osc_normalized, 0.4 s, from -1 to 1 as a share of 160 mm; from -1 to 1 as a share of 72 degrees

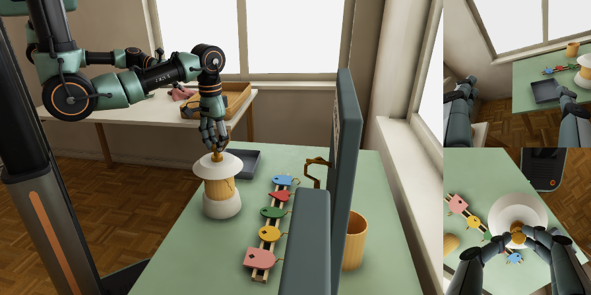R 360 -231 221, 0 1 -100, -9 100 1, 16, tips 0 -17 145, 12 15 145, -12 18 146. L 460 203 324, 69 -65 -32, -73 -62 -29, 126, tips 0 75 145, 12 -74 147, -12 -74 147. Base. Camera 56 -900 578, 39 81 -45, 88 -47 -8

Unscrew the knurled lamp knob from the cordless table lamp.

[0.010, 0.005, 0.000, -0.001, 0.001, 0.660, 0.97, 0.000, 0.000, 0.000, 0.000, 0.000, 0.000, 0.000, 0.000, 0.000, 0.000, 0.000, 0.000, 0.000, 0.000, 0.000, -1.00, 0.000, 0.000, 0.000, 0.000, 0.000, 0.000, 0.000, 0.000, 0.000, 0.000, 0.000, 0.000]
